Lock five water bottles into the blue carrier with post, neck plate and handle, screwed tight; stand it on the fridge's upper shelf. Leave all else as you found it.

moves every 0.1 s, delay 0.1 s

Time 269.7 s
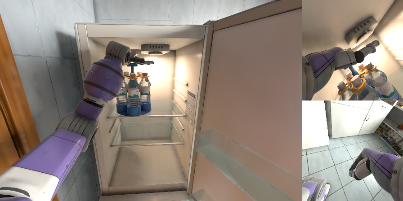C517 R566722223472596501570520569000t514540623i518551625m507544568r490541560e558610162 L478510416502570571495571430074t611460563i524374614m504369618r485372613e447551329 E532517

L504500439i500499500
L504500439
L503500442
L509507454498502500500
L523522474497505501500e501510499
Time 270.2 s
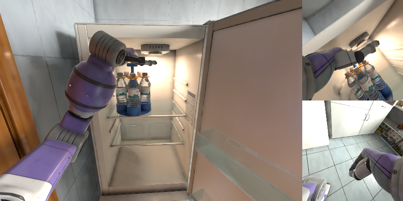C517 R566722223472596501570520569000t514540623i518551625m507544568r490541560e558610162 L481510384503570572495572430074t611460563i524373613m504369618r485372613e440558326 E532517

L535536492496509502500
L541546496495511501500
L543552492494512500500
L539554488494511499500
L535556484493511497500
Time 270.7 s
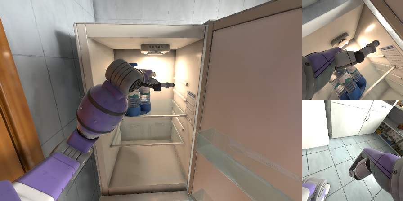C517 R566721222472596501570520569000t514540623i518551625m507544568r490541560e557610162 L503536376515576563480565427074t611460563i524373613m504369618r485372613e442573323 E532517

L530559480493510496500
L525560477492508495500e493535478
L519561474491506494500
L513556474491504494500
L507544479492502496500
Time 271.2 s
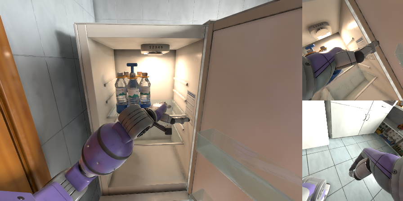C517 R566722222472596501570520569000t514540623i518551625m507544568r490541560e558610162 L516569363531582549475556421074t611460563i524373613m504369618r485372613e439593310 E532517

L503529485494501497500
L501514493
hold
hold
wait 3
L500501500
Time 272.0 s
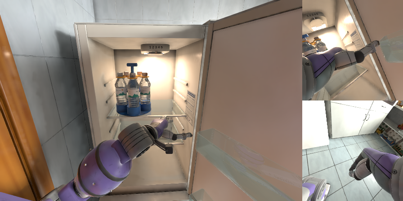C517 R566722222472596501570520569000t514540623i518551625m507544568r490541560e558610162 L517576359534583544476553418074t611460563i524373613m504369618r485372613e438597305 E532517

hold
hold
hold
Le504503499
Le515513493
Le525520487
